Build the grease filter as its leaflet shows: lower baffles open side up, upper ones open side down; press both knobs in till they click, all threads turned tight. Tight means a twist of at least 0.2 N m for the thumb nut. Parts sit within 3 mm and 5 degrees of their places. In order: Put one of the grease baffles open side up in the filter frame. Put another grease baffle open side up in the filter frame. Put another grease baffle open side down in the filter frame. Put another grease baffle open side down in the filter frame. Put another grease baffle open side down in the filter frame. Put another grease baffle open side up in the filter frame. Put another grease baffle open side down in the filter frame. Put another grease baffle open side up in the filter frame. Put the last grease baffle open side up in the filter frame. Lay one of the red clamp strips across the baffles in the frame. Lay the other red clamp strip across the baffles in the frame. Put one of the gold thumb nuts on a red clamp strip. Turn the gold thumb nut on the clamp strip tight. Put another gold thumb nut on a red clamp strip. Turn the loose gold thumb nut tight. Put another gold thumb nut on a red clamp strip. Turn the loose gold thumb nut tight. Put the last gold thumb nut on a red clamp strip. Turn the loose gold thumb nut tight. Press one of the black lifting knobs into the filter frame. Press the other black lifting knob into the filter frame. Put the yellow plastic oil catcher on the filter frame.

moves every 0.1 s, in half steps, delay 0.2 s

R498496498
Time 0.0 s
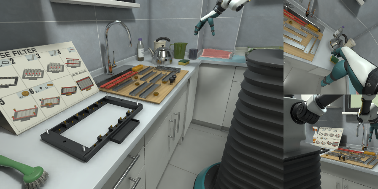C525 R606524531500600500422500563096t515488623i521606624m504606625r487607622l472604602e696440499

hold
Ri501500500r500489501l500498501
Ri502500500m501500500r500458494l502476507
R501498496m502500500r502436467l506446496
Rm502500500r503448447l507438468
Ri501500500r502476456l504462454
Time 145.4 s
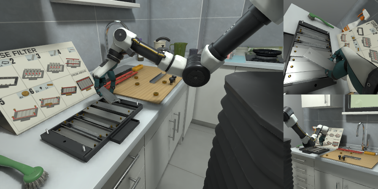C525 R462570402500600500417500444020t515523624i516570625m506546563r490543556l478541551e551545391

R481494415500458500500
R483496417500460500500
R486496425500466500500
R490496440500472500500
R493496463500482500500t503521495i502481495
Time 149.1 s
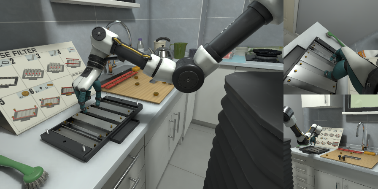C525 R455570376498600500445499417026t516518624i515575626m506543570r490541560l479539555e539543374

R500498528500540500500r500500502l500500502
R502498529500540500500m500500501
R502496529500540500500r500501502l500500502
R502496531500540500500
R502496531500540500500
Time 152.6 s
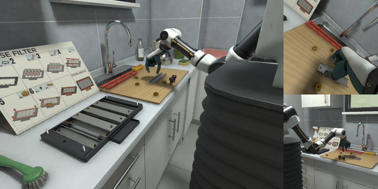C525 R518570478499600500412499548026t516518624i515575626m506543574r490540566l479539559e586550409

hold
hold
hold
hold
hold
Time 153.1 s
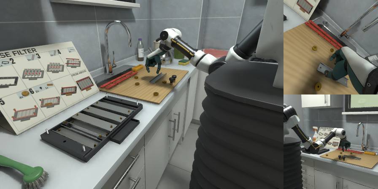C525 R517570478500600500412499547026t516518624i515575626m506543574r490540566l479539559e586549410

R503518494t499499500i500501500
R503542494
R505558495
R503556496t500499500
R503544496
R501534496
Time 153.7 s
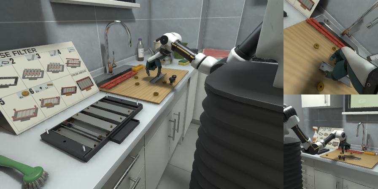C525 R518577478500600500412500547027t515518624i515576626m506543574r490540566l479539559e587551408

R501516496
hold
R500496498
hold
hold
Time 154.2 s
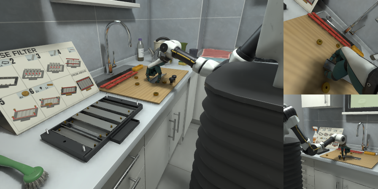C525 R518584477500600500412499547027t515517624i515576626m506543574r490540566l479539559e589552406

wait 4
Rt500505500i500494500
hold
Rt500505500i500494500
Rt500501500i500498500
Rt500504499i500495499m500500499r500500499
Rt500506499i500493498m500500497r500500497l500500497
Ri501492498
R500496498t501506499i501493499m500500497r500500497
Rm500500497r500500497l500500498
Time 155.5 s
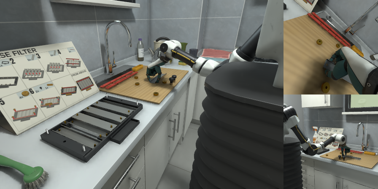C525 R518584477500600500412499547021t515521624i515570625m507544572r490540564l479539558e589552406

Rm500500497l500500498
Rt500506499m500500497r500501498l500501498
R500492498
R499470494498500500500
R495444489m500501499r499501499l500500499
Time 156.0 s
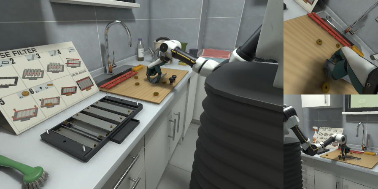C525 R518584477500600500412499547021t515521624i515570626m507544568r490541560l479540555e589552407

R489414478496500501500
R483398465494500503500
R479384459491500505500
R478384457489500505500
R479388461487500506500
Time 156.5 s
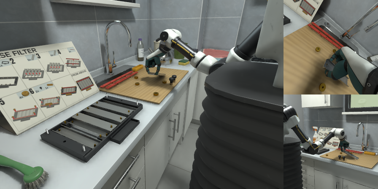C525 R516568473498600497412500548021t515521624i515570626m507544567r490542559l478540554e585551407

R483394465485500508500
R489416476481500509500
R497442492481500509500
R513470522481500509500
R528486548481500509500
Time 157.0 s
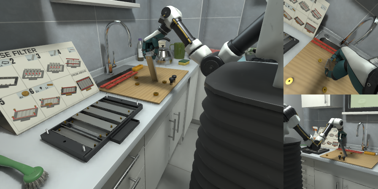C525 R512545465492599485412500548021t515521624i515570626m507544567r490542559l478540554e577545411

R539496566481500509500
R541500570483500510500
R541504572487500508500
R542510576491500507500
R544520579500500502500
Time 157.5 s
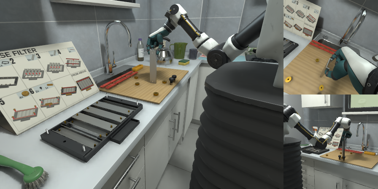C525 R518543478485594471412500547021t515521624i515570626m507544567r490542559l478540554e590539427

R547534583509502495500
R546550581517502490500
R544564579524500487500
R539578570528500488500
R534588561530500486500
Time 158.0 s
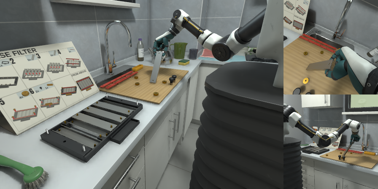C525 R529551498486596474412500548021t515521624i515570626m507544567r490542559l478540554e598532436

R528594546528500486500
R520596533526500485500
R514584518520500489500
R507568509515500494500
R503550505510500497500
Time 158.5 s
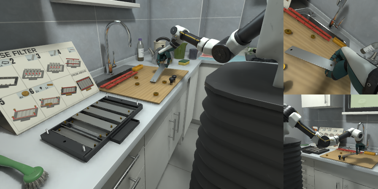C525 R536573511497600494412500548021t515521624i515570626m507544567r490542559l478540554e597534435

R502540500506500497500
R502522500
hold
hold
R499496496
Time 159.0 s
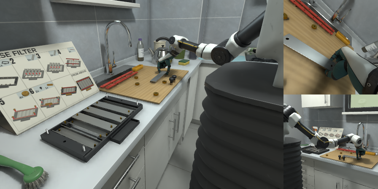C525 R538584513500600500412500548021t515521624i515570626m507544567r490542559l478540554e596536432

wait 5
Rt501503500i500497500
Rt499500500i500499500
Rt500498500i500502500
Rt500496500i500504500
Rt500495500i500507500m500500502r500500502l500500501
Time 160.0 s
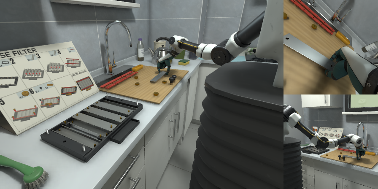C525 R537584513500600500412500548022t515520624i515570626m507544567r490542559l478540554e596536432

R501496496t500497500m500499504r500498503l501499503
Rt501500500i500503500m500499505r500499505l501498503
R501496496m500499505r500499504l501499503
R499486494
R496472487r500500502l500500502
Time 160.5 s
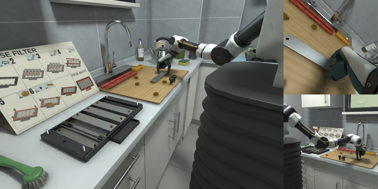C525 R537584513500600500412500548030t515516624i515577626m507544570r490540562l479539556e596536432

R486468470m500500501
R473476444l500500502
R462492424
R460502420
R466510435
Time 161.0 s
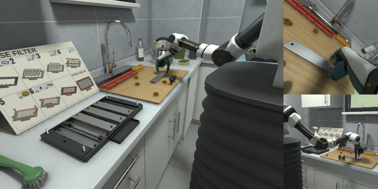C525 R535580508500600500412500548028t515517624i515577626m507543574r490540566l478539559e597539429

R481522461
R492522483
hold
R500500498
hold
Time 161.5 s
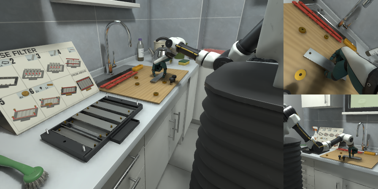C525 R528584495500600500412500548028t515517624i515577626m507543574r490540566l478539560e595546421

Ri500499499
Rt500505500i500493499
Ri500494500
Rt500505500
Rt500504500i500496500
Rt500503499
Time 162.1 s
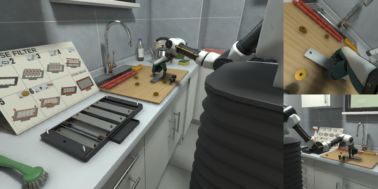C525 R528584495500600500412500548023t515520624i515573625m507543574r490540566l478539560e595546420

Rt500511498i501489498m500500498r500500498l500501498
Rt501518496i502482495m500500497r500500497l501500497
Rt501519495i503480494m500500497l501501497
Rt502521495i503479494m500500497r500500497l501501497
Rm500500497r500500497
Rm500500497l500500498
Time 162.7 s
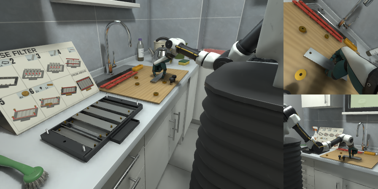C525 R528584495500600500412500548019t515522624i515570625m507543571r490540563l479539557e595546420

Rm500500497r500500497l500500498
hold
Rm500500497r500501497l500501498
R500486498
R500468498
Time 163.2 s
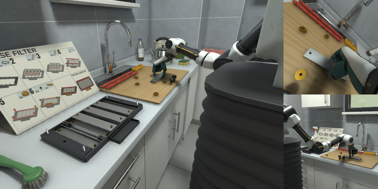C525 R528584495500600500412500548019t515523624i515570625m507543567r490540559l478540554e595546420

R499444496m500501498r500501498l500501498
R495422491500496500500
R483424479500486500500
R467448463500474500500m500501499r500502499
R454478449500466500500
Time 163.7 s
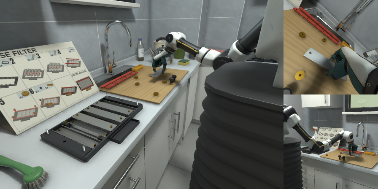C525 R528574495500600500411500546019t515523624i515570625m507544563r490542556l478542551e595545422

R449492445500462500500
R449496443500460500500
R449496443500460500500
R449496443500460500500
R449496443500460500500
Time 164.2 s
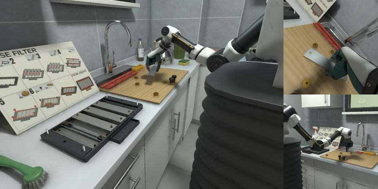C525 R517570483500600500402500519020t515523624i515570625m507545563r490543556l478542551e587544420

R449496445500460500500
R451496445500462500500
R458494452500466500500
R469494461500474500500
R479494475500484502500
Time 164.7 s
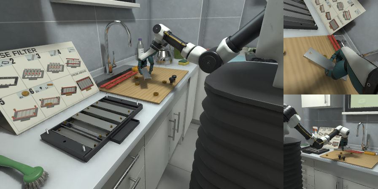C525 R505570471500600500401500487020t515523624i515570625m507545563r490543556l478542551e577541417

hold
R499498494498498500500
R500496498
R500496498500500500500
hold
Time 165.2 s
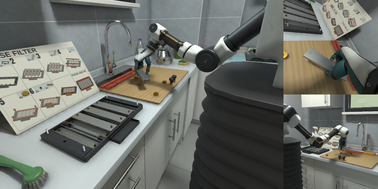C525 R501570467500600500403500477020t515523624i515570625m507545563r490543556l478542551e573539415

B499500506
B498499515
B496498527
B495498538
B493498549
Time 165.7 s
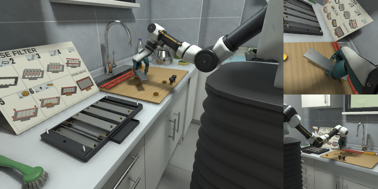C525 R498570464500600500403500474020t515523624i515570625m507545563r490543556l478542551e572539415

B492497558
B491496566
B491496573
B490496577
B489495581
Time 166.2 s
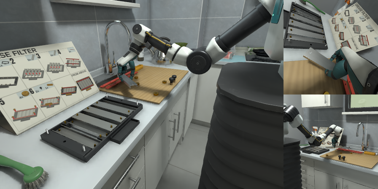C525 R478570443500600500411500455020t515523624i515570625m507545563r490543556l478542551e561539410

B489495581
B489495582
B489496580
B490496577
B490496572
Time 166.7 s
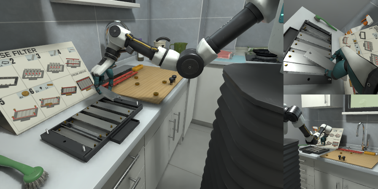C525 R458570406500600500427500431020t515523624i515570625m507545563r490543556l478542551e547539398

B491496564
B492497556
B494497547
B495498537
B497499526
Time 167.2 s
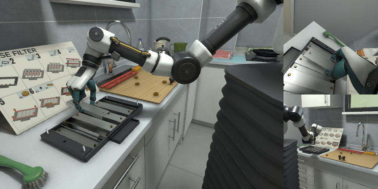C525 R451570372500600500446500416020t515523624i515570625m507545563r490543556l478542551e538539385

B498500514
hold
hold
hold
hold
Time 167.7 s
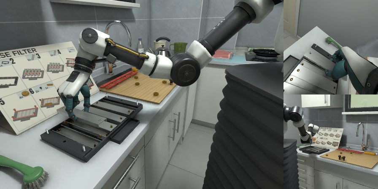C525 R450570362500600500451500413020t515523624i515570625m507545563r490543556l478542551e536539380

hold
hold
R499518494
R497540492502498500500
R497556490
R497552492502498500500
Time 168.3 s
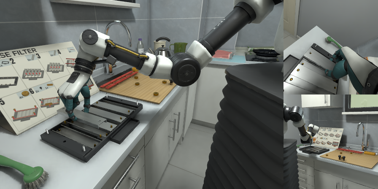C525 R449572362500600500451500413020t515523624i515570625m507545563r490543556l478542551e536539380

R501540496
R500526498502500502500
R502518498
R502514498
R502508498
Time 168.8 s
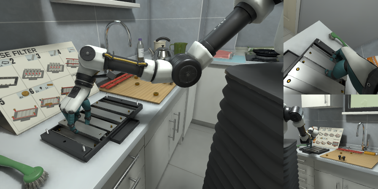C525 R449583361500600501452501412020t515523624i515570625m507545563r490543556l478542551e536540379

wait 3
Rt501511498i501490498
Rt499500500i500499500
Rt500498500i500502500
Rt500496500i500504500
R502498500
hold
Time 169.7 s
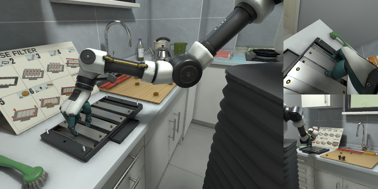C525 R449585361499600501452501412023t515520625i515572625m507545563r490543556l478542551e537540379

Rm500499502r500499502l500499501
Rt500499500
R504486499
R502468498t500499500l500500501
R502454498m500500502r500500501l501500501
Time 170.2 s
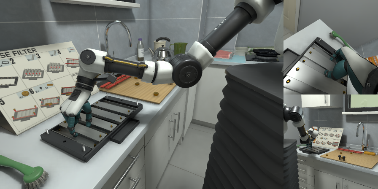C525 R449585361499600501452501412026t515518624i515574625m507544564r490542557l478541552e537540379

R502450498m500500505r500500502l501500503
R502460498i500501500m500500506r500497504l501499503
Rm499500506r500497504l500499502
Rm499500505r500498504l501498503
R502496498l501498503
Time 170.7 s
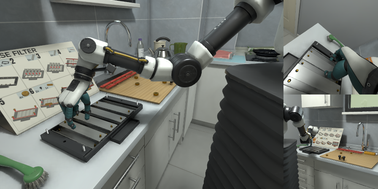C525 R449576361499600501452501412027t515518624i515575625m507544570r490541561l478540555e536540379

Rm500500502r500500502
R502492500t500505500i500495500r500501503l500500503
R503474506500502500500l500501502
R504456519500508500500t500505500i500495500
R507460553500520500500t500502500i500498500
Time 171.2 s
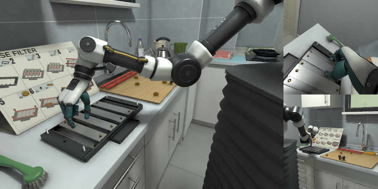C525 R449576362499600501452501412024t515520625i515573625m506544574r490540565l479538559e536539379

R512478588500530500500t500508498i501492498m500500499r500500499l500500499
R517494613500538500500t500503499i500496499m500500501r499500500l501500500
R516496617500540500500t500510498i501490498m500500498r500500498l500500498
R516498617500542500500t500501500i500500501m500500501r500500501l500500501
R514496617500542500500t500507499i500494499m500500498r500500498l500500499
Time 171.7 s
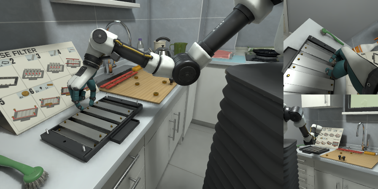C525 R451570379500600501435501424013t515527623i516566624m506543574r490540566l479539559e539542390

R514496617500540500500t500494501i499506501m500500501r500500501l500500501
R515496615500540500500i499505501m500500501
R514498617500540500500
R514498617500540500500
R514496617500540500500
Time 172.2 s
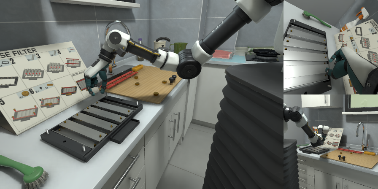C525 R454570408500600501413501450014t515526624i515568625m506543574r490540566l479539559e549543410

R517496615500542500500
R517496615500542500500
R514496617500542500500
R514496617502540500500
R514496617502540500500
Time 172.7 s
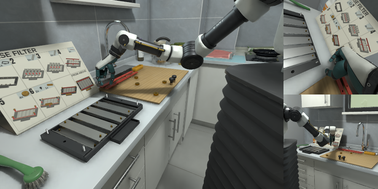C525 R457570436501600500402501483016t515525624i515569626m506543574r490540566l479539559e557538428

R517496615502540500500
R516496617500542502500
R514496617502542502500
R514496617502540500500
R515494613502540500500
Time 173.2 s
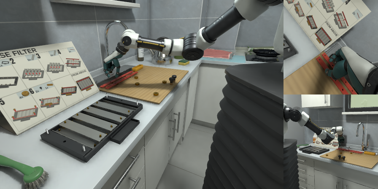C525 R460570465500600499401500516016t515525624i515569626m506543574r490540566l479539559e561531438

R516496607500538500500
R512496586502530500500
R509496564502522500500
R506496533502512500500
hold
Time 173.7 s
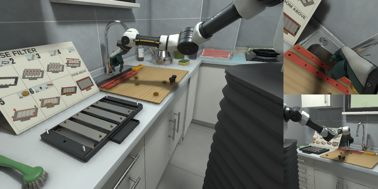C525 R463570490500600499410501544016t515525624i515569626m506543574r490540566l479539559e556525440

R502494498502502500500
hold
hold
hold
R502518498
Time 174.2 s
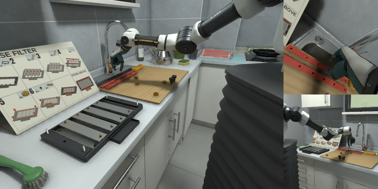C525 R463570493500600500412500548016t515525624i515569626m506543574r490540566l479539559e554523440

R500540500
R500554498
R500550498
R503540496
R505530497
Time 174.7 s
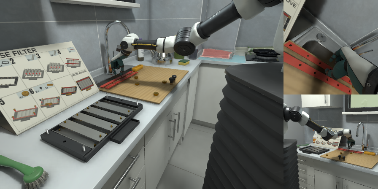C525 R463578493500600500412500548016t515525624i515569626m506543574r490540566l479539559e552525437

R505514497
hold
R503496496
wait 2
Rt500510501i500495500
hold
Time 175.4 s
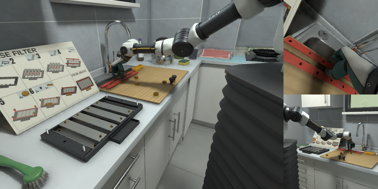C525 R463584493500600500412500548016t515525624i515569626m506543574r490540566l479539559e549525435

Rt499507500i500494500
Rt500501499i500498499
Rt500508497i501490497m500500499r500500499l500500499
Rt502516495i503484495m500500497r500500497l501500497
Rt502521493i503480493
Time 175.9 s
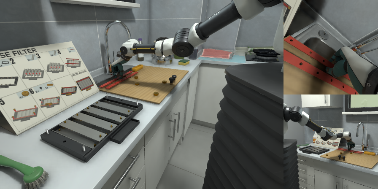C525 R463584493500600500412500548009t515531625i515565626m506543574r490540566l479539559e549525435

Rm500500497r500500497
Rm500500497r500500497l501500498
Rm500500497l500500498
Rm500500497r500500497l500500498
Rm500500497r500500497l500500498
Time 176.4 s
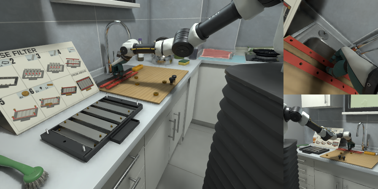C525 R463584493500600500412500548006t515532624i515563625m506544570r490540562l479539556e549525435

hold
Rm500500497r500501497l500501498
hold
hold
R504492499m500501498r499501499l500501499
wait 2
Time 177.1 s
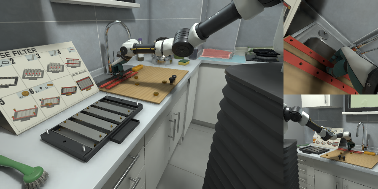C525 R463584493500600500412500548006t515532624i515563625m507544565r490541557l479540552e549525435

Rr500502499l500501499
hold
R503492496
R503474496
R503452494
R500428482
R497420461
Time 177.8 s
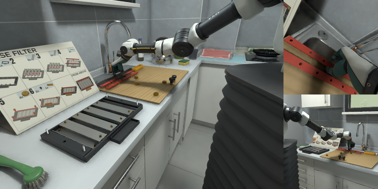C525 R463583493500600500412500548007t515532624i515563625m507545563r490543556l478542551e550525435

R488440428
R482470397
R474492377
R475496373
R475496375
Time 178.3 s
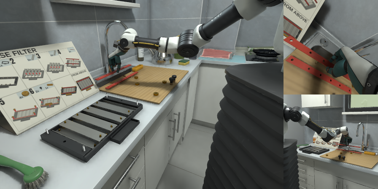C525 R460570481500600501412500548007t515532624i515563625m507545563r490543556l478542551e556528437

R475496375
R475496375
R475494375
R475496375
R475496375
